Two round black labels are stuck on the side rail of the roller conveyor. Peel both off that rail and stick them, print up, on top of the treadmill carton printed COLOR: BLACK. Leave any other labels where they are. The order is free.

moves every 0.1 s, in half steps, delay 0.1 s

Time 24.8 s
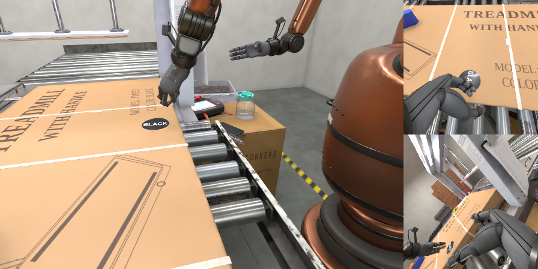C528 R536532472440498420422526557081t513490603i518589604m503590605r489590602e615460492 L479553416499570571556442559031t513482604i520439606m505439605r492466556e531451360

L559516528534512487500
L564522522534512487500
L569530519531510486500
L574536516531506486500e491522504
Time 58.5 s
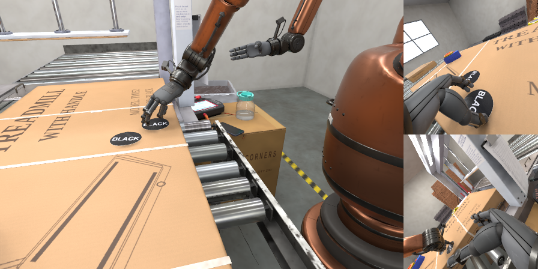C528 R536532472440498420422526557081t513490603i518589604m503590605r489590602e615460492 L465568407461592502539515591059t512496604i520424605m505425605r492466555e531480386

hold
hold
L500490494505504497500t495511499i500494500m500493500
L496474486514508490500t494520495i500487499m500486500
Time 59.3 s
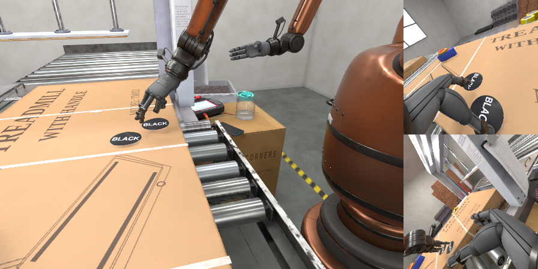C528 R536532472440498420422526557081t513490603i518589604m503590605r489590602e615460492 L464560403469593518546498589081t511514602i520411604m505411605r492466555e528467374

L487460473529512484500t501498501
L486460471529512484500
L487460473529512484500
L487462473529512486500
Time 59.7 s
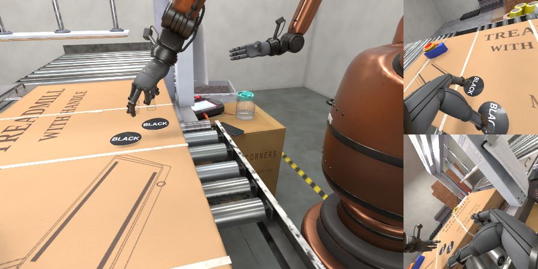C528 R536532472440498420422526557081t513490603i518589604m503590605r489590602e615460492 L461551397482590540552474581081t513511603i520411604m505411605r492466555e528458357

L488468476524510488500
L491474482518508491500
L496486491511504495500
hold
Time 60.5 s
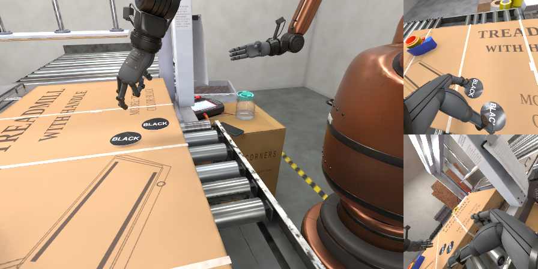C528 R536532472440498420422526557081t513490603i518589604m503590605r489590602e615460492 L459543393495581558555453569081t513511603i520411604m505411605r492466555e529456342

hold
hold
hold
hold
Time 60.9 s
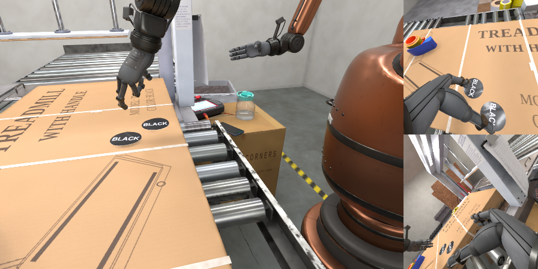C528 R536532472440498420422526557081t513490603i518589604m503590605r489590602e615460492 L459543393495581558555453569081t513511603i520411604m505411605r492466555e529456342

hold
hold
hold
hold
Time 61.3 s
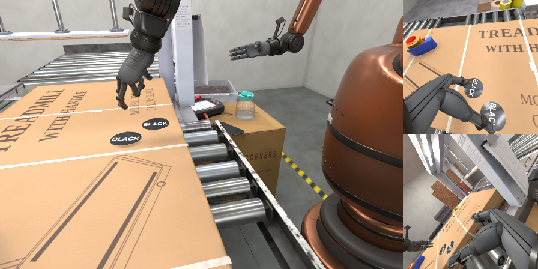C528 R536532472440498420422526557081t513490603i518589604m503590605r489590602e615460492 L459543393495581558555453569081t513511603i520411604m505411605r492466555e529456342

done
